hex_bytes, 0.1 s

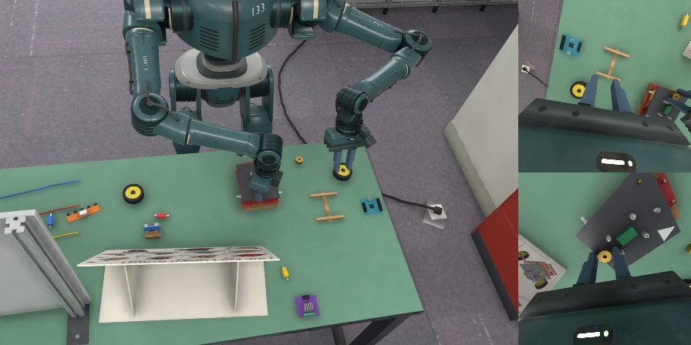R 113 1123 686, 0 100 0, 35 0 93, 28. L 332 1038 735, 9 95 -30, -96 1 -26, 25. Base. Camera 1194, 8 83 56, 100 -9 0

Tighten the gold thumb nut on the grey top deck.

7FC8028028008007F8FBD800800800800800800C62800800800
